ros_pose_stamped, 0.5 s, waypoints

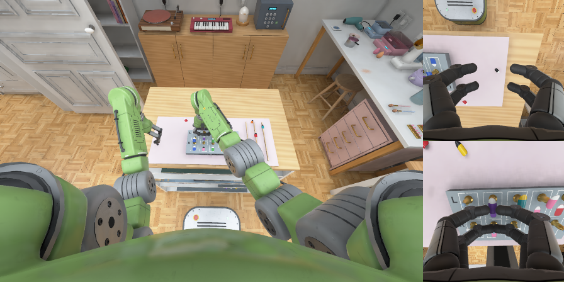R 548 54 70, 0 0 -100, -1 -100 0, 8, tips 18 -13 132, 18 11 130, -18 6 130, -18 -6 130. L 453 312 151, -8 0 -100, 0 100 0, 52, tips 19 34 134, 18 -34 134, -18 -34 134, -18 34 134. Base. Camera 99 3 788, 48 1 -88, 2 -100 0
right_pose: {position: {x: 0.5484, y: 0.0535, z: 0.0704}, orientation: {x: -1.000, y: 0.003, z: 0.001, w: 0.000}}
right_gripper: {position: 0.0079}
right_thumb: {thumb_x: 0.0184, thumb_y: -0.0127, thumb_z: 0.1317}
right_index: {index_x: 0.0184, index_y: 0.0113, index_z: 0.1300}
right_middle: {middle_x: -0.0184, middle_y: 0.0058, middle_z: 0.1297}
right_ring: {ring_x: -0.0184, ring_y: -0.0058, ring_z: 0.1298}
left_pose: {position: {x: 0.4528, y: 0.3115, z: 0.1512}, orientation: {x: -0.001, y: -0.999, z: -0.001, w: 0.038}}
left_gripper: {position: 0.0523}
left_thumb: {thumb_x: 0.0189, thumb_y: 0.0338, thumb_z: 0.1336}
left_index: {index_x: 0.0184, index_y: -0.0344, index_z: 0.1336}
left_middle: {middle_x: -0.0184, middle_y: -0.0341, middle_z: 0.1337}
left_ring: {ring_x: -0.0184, ring_y: 0.0339, ring_z: 0.1337}
base: {forward: 0.0000, left: 0.0000, turn_left: 0.000}

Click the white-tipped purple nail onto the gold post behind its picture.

right_pose: {position: {x: 0.5480, y: 0.0526, z: 0.0557}, orientation: {x: -1.000, y: 0.003, z: 0.001, w: 0.000}}
right_gripper: {position: 0.0000}
right_thumb: {thumb_x: 0.0184, thumb_y: -0.0057, thumb_z: 0.1268}
right_index: {index_x: 0.0184, index_y: 0.0020, index_z: 0.1268}
right_middle: {middle_x: -0.0184, middle_y: -0.0019, middle_z: 0.1255}
right_ring: {ring_x: -0.0184, ring_y: 0.0013, ring_z: 0.1256}
left_pose: {position: {x: 0.4525, y: 0.3115, z: 0.1513}, orientation: {x: -0.001, y: -0.999, z: -0.001, w: 0.038}}
left_gripper: {position: 0.0521}
left_thumb: {thumb_x: 0.0188, thumb_y: 0.0339, thumb_z: 0.1336}
left_index: {index_x: 0.0184, index_y: -0.0343, index_z: 0.1335}
left_middle: {middle_x: -0.0184, middle_y: -0.0344, middle_z: 0.1338}
left_ring: {ring_x: -0.0184, ring_y: 0.0342, ring_z: 0.1338}
base: {forward: 0.0000, left: 0.0002, turn_left: 0.000}
